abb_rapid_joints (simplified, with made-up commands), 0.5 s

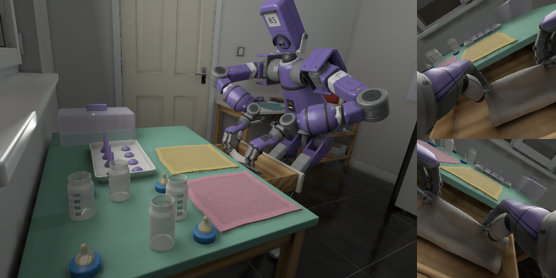R joints 114 9 -124 114 -161 81 -49, 447 71 749, 18 16 -97, 98 1 19, 0, tips 17 45 121, 22 60 126, 3 56 125, -13 51 121. L joints 71 74 -78 127 5 -46 90, 452 229 751, 18 -16 -97, -98 -1 -18, 0, tips 15 -43 123, 17 -59 126, 4 -57 125, -12 -52 122. Torso joints 356. Base. Camera 1076 985 1142, -46 -84 -30, -89 46 7
T_ROB_R: MoveAbsJ [113.8,8.7,-123.7,114.2,-161.1,81.2,-49.0], v10, fine, tool0;
T_ROB_R: g_MoveTo 0.0;
T_ROB_R: Set_thumb [17.4,45.2,121.5];
T_ROB_R: Set_index [22.0,59.8,126.0];
T_ROB_R: Set_middle [3.4,56.3,125.2];
T_ROB_R: Set_ring [-12.6,51.4,121.5];
T_ROB_L: MoveAbsJ [70.6,74.2,-77.8,127.4,4.7,-46.1,89.6], v10, fine, tool0;
T_ROB_L: g_MoveTo 0.1;
T_ROB_L: Set_thumb [15.0,-43.1,122.5];
T_ROB_L: Set_index [17.2,-59.2,125.6];
T_ROB_L: Set_middle [4.3,-57.1,124.7];
T_ROB_L: Set_ring [-12.5,-51.6,121.7];
Set_torso [355.6];
Set_base [0.0,0.0,0.0];

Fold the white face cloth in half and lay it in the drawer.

T_ROB_R: MoveAbsJ [116.0,2.7,-133.2,108.9,-164.2,78.4,-39.0], v80, fine, tool0;
T_ROB_R: Set_thumb [18.6,66.8,110.4];
T_ROB_R: Set_index [19.9,39.4,117.6];
T_ROB_R: Set_middle [4.4,47.3,121.2];
T_ROB_R: Set_ring [-12.6,51.3,121.4];
T_ROB_L: MoveAbsJ [66.2,69.8,-77.4,121.1,-6.9,-44.1,95.8], v80, fine, tool0;
T_ROB_L: g_MoveTo 0.0;
T_ROB_L: Set_thumb [19.0,-67.1,110.5];
T_ROB_L: Set_index [19.6,-39.3,117.4];
T_ROB_L: Set_middle [4.9,-49.4,120.7];
Set_base [-0.1,0.0,0.0];
